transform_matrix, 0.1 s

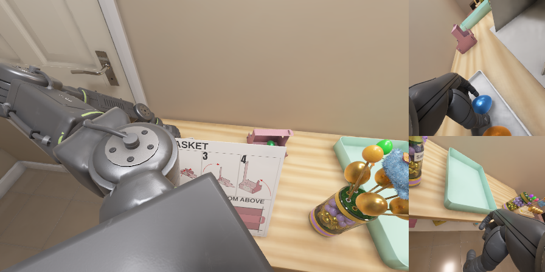R 497 -260 151, -10 -3 -99, 96 27 -10, 28, tips 13 11 91, 13 68 92, 5 36 62, -9 33 56, -18 33 50. L 188 530 25, 0 0 -100, -95 30 0, 25, tips 13 -14 105, 13 -65 106, 5 -36 62, -9 -34 55, -18 -34 49. Base. Head 62 50. Camera 88 69 631, 30 57 -77, 88 -47 0
right matrix: -0.276 0.956 -0.097 0.497 0.961 0.275 -0.027 -0.260 0.001 -0.101 -0.995 0.151; gripper: 0.028; thumb: 0.013 0.011 0.091; index: 0.013 0.068 0.092; middle: 0.005 0.036 0.062; ring: -0.009 0.033 0.056; little: -0.018 0.033 0.050
left matrix: -0.300 -0.954 0.000 0.188 -0.954 0.300 0.001 0.530 -0.001 0.000 -1.000 0.025; gripper: 0.025; thumb: 0.013 -0.014 0.105; index: 0.013 -0.065 0.106; middle: 0.005 -0.036 0.062; ring: -0.009 -0.034 0.055; little: -0.018 -0.034 0.049
base: 0.000 0.000 0.000
head: 1.082 0.871

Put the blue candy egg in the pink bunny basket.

right index: 0.013 0.067 0.092; ring: -0.008 0.034 0.056
left matrix: -0.300 -0.954 -0.001 0.188 -0.954 0.300 0.001 0.530 -0.001 0.002 -1.000 0.024; gripper: 0.021; thumb: 0.013 -0.017 0.105; index: 0.013 -0.061 0.106; middle: 0.005 -0.036 0.063; little: -0.017 -0.033 0.050
head: 1.081 0.871
